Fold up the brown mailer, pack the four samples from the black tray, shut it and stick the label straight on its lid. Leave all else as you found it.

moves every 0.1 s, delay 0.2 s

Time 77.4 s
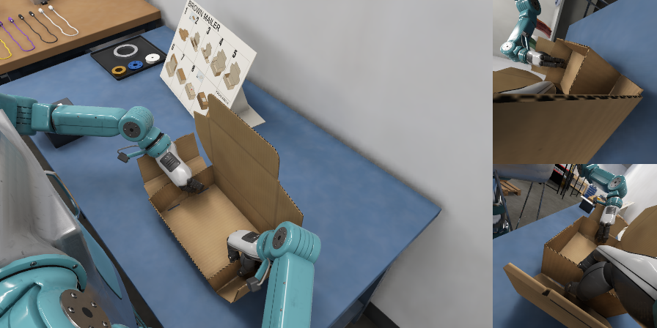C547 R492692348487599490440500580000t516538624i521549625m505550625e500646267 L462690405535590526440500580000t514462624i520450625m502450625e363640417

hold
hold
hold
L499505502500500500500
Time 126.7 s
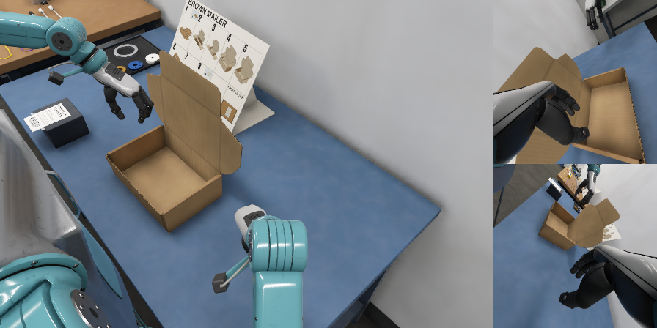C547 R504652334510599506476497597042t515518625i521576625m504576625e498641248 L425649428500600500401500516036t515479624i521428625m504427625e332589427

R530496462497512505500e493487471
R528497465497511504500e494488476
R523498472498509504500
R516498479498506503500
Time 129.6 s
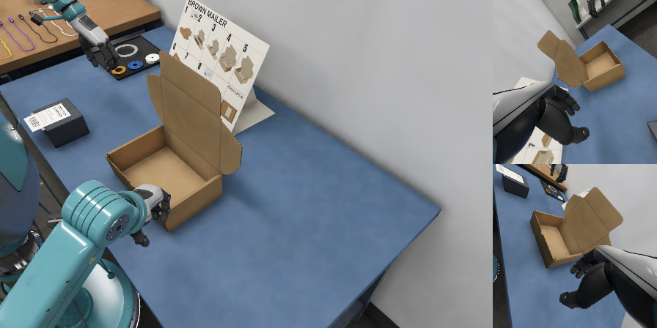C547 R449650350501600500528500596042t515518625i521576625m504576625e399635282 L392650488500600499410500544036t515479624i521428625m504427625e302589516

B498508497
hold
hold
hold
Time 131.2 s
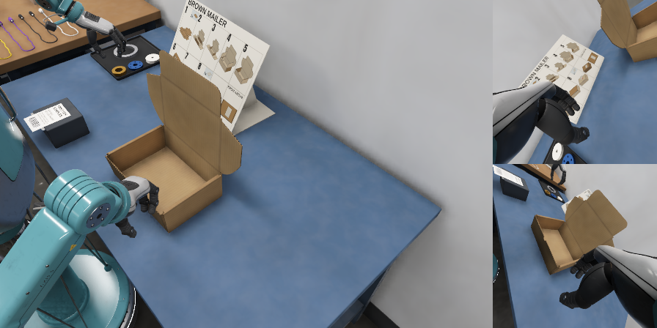C547 R445650352501600500530500595042t515518625i521576625m504576625e394635285 L389660522512599505403513481036t515479624i521428625m504427625e296581519

L502517537501477495500
L509523536501481496500
L518529534500486497500
L525534529500493498500
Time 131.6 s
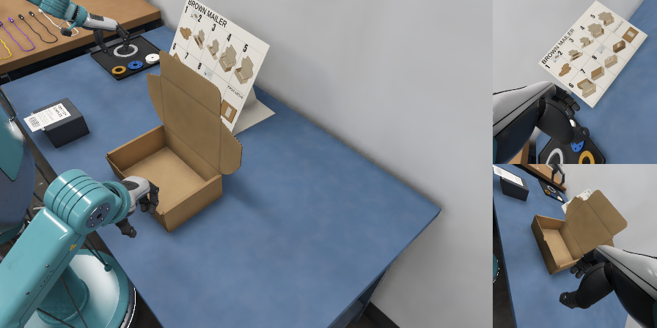C547 R445650352501600500530500595042t515518625i521576625m504576625e394635285 L390666536516598510413519455036t515479624i521428625m504427625e299588520

L529536524
L531536521
L531534519
L530529515
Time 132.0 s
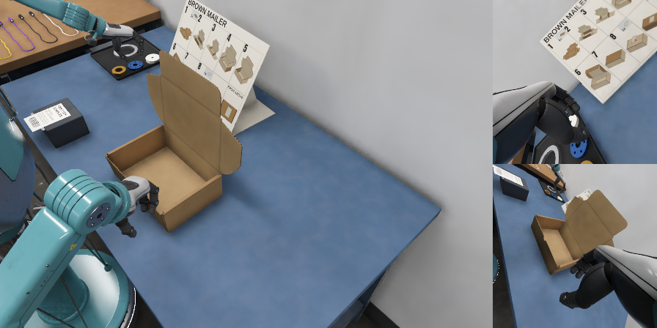C547 R445650352501600500530500595042t515518625i521576625m504576625e394635285 L400681548518598510418521447036t515479624i521428625m504427625e310605520

L527524510
L521514501e523513496
L514505492
L510500488
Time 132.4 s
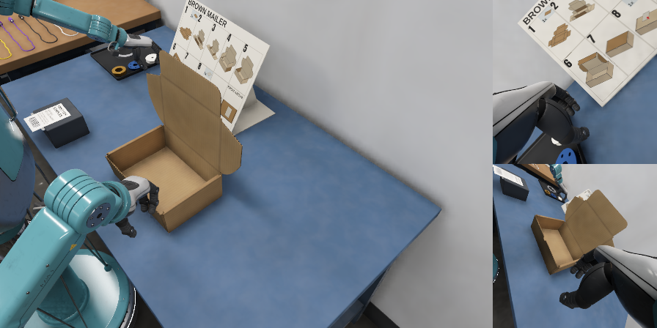C547 R445650352501600500530500595042t515518625i521576625m504576625e395635285 L412693553518598511418521447036t515479624i521428625m504427625e323615518

L509500486
L508500485
L507500485
L507500485
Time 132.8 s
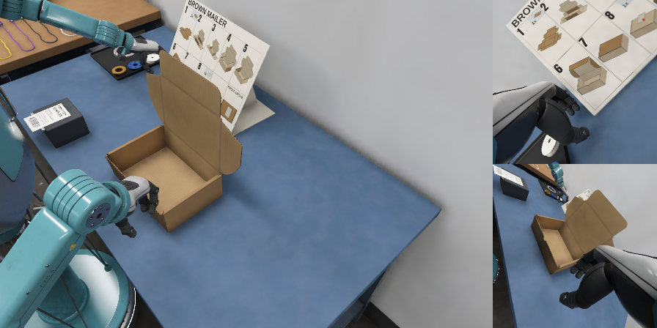C547 R445650352501600500530500595042t515518625i521576625m504576625e395635285 L416693547518598511418521447036t515479624i521428625m504427625e324617517

L507500486
L506500487
L504500490
L503500494
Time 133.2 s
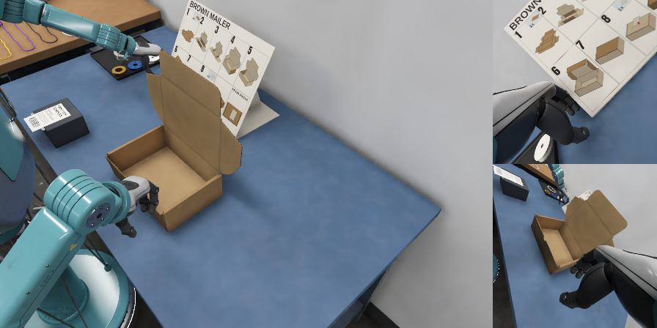C547 R445650352501600500530500595042t515518625i521576625m504576625e395635285 L419692542518598511418521447036t515479624i521428625m504427625e325619516

L502500496
hold
hold
Li500500501
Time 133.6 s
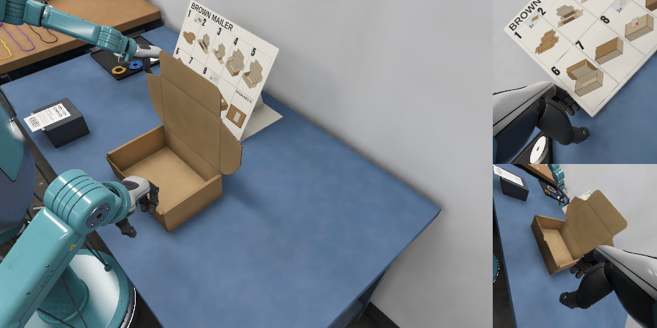C547 R445650352501600500530500595042t515518625i521576625m504576625e395635285 L420692540518598511418521447036t515479624i521428625m504427625e325619516

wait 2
Li501500500
L498499501t500503500i501497499m500497500
L491494507i501496499
L481486513i500496500m500497500
L471478517i499499500
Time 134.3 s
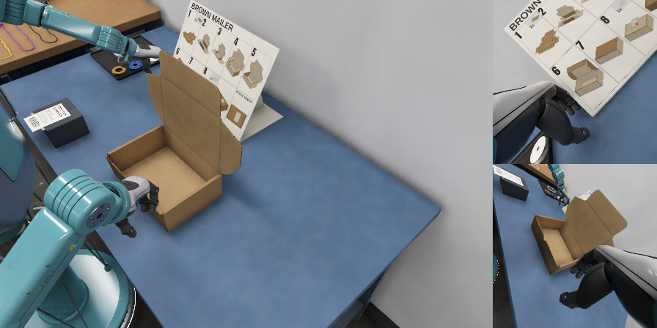C547 R445650352501600500530500595042t515518625i521576625m504576625e395635285 L418692541518598511418521447041t515481624i522425625m504425625e324618517

L465473519500499500500
L461476523499496501500
L460482527498493502500
L460491532496489504500
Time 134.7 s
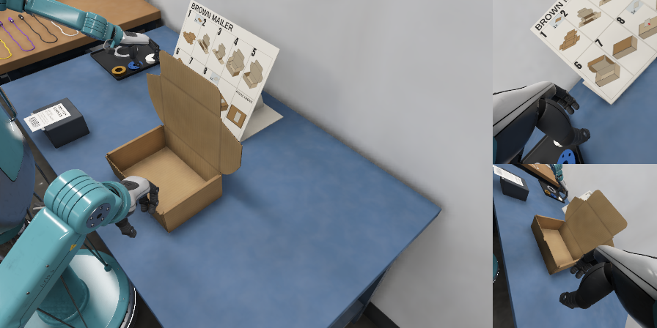C547 R445650352501600500530500595042t515518625i521576625m504576625e395635285 L405682549517598511419521445043t515482624i521424625m504424625e312607520

L461499534495486505500
L462503536495484505500
L462504536495484505500
L464503534496485504500
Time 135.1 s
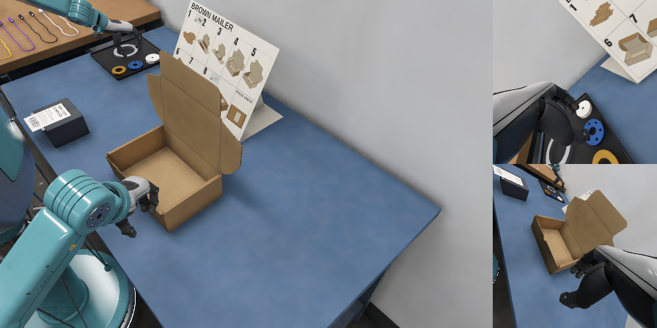C547 R445650352501600500530500595042t515518625i521576625m504576625e395635285 L388680563510599508430512430043t515482624i521424625m504424625e306599521

L468502531497486504500
L474503525497489504500
L481502518498492503500
L490501509499495501500
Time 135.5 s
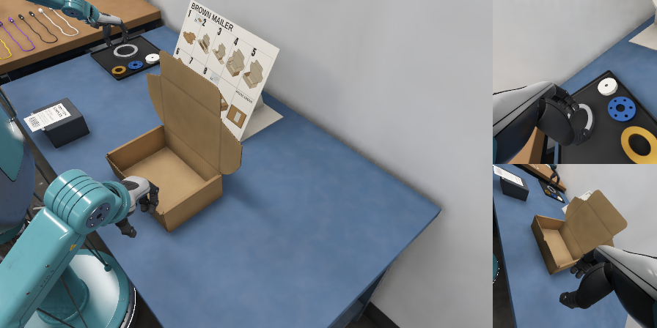C547 R445650352501600500530500595042t515518625i521576625m504576625e395635285 L374681575503600503445504417043t515482624i521424625m504424625e305598521

hold
L500500500
hold
hold
hold
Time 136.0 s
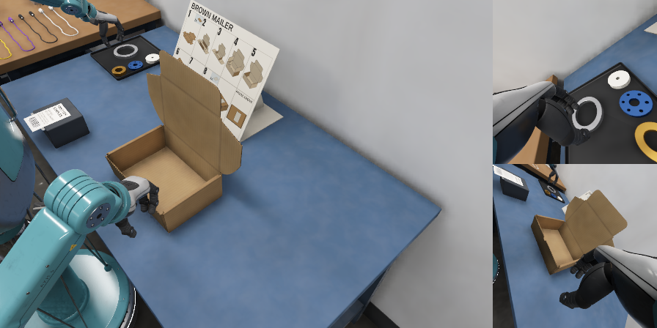C547 R445650352501600500530500595042t515518625i521576625m504576625e395635285 L371681578502600502448503415043t515482624i521424625m504424625e305598521

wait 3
L501506500
L502512501
L501517502
L501520502
L501522501
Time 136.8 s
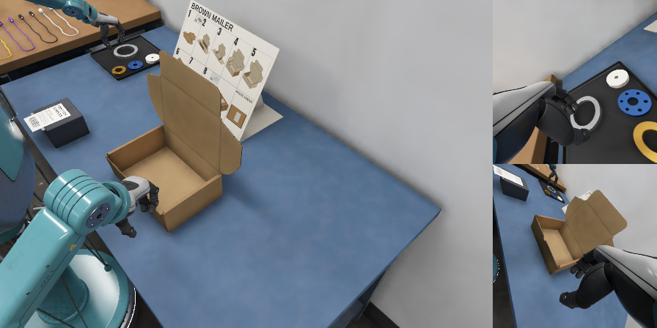C547 R445650352501600500530500595042t515518625i521576625m504576625e395635285 L372685578502600502448503414043t515482624i521424625m504424625e307601521

L501522501
L500518501e509509499
L499512500
L500505500
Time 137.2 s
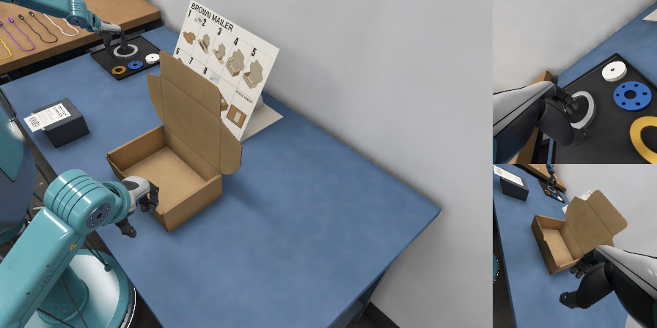C547 R445650352501600500530500595042t515518625i521576625m504576625e395635285 L372694578502600502448503414043t515482624i521424625m504424625e311606520

hold
L500503500
Lt500501501
hold
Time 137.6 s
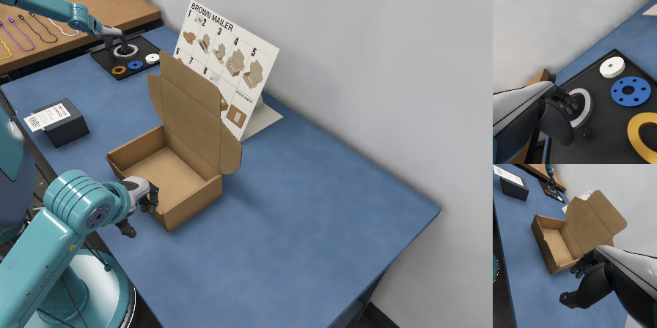C547 R445650352501600500530500595042t515518625i521576625m504576625e394635285 L372695578502600502448503414043t515482624i521424625m504424625e311607520

Lt500496500i500505500m500505500
Lt500495500
Li500505500m500505500
Li500505500m500505500
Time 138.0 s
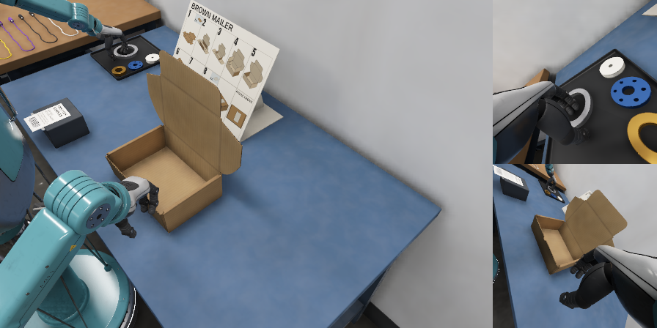C547 R445650352501600500530500595042t515518625i521576625m504576625e394635285 L372695578502600502448503414038t515481624i521428625m504427625e311607520

Lt500495500i500504500m500504500
Lt500494500i500505500m500505500
Li500505500m500505500
Lt501493499i500505500m500505500
